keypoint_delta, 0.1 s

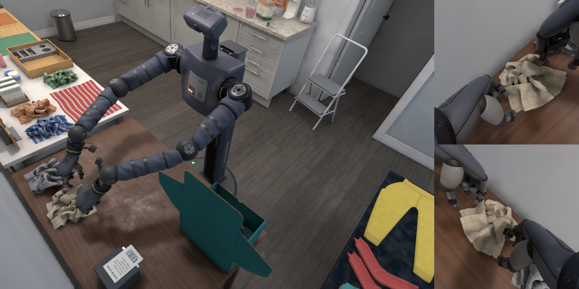R -528 1010 698, 10 99 -6, -48 0 -88, 24, tips 15 20 124, 15 74 125, 6 43 74, -10 40 66, -22 39 60. L -427 1010 578, -6 99 9, 86 0 51, 21, tips 15 -22 124, 15 -72 125, 6 -43 74, -10 -40 66, -21 -39 59. Base. Camera 1057, 8 71 70, 99 -11 0

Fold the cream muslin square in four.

R500508499503500503498500495t500500500i500500500m500500500r500499500l500500500 L498509500505500501497501496t500502500i500497500m500499501r500500501l500500500
